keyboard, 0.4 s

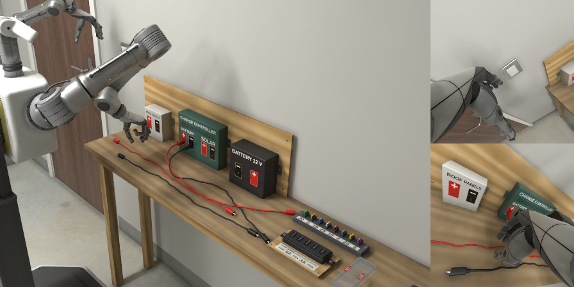R -318 895 1793, 0 100 6, 94 -2 35, 26, tips 15 29 134, 26 71 135, 6 72 135, -11 43 71. L -580 581 2202, 0 100 0, -73 0 -69, 104, tips 9 10 133, 25 -112 135, 6 -113 135, -11 -113 131. Base. Camera 1859, 0 45 89, 100 -1 0

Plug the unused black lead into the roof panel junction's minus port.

R> a49 f10 s1 q16
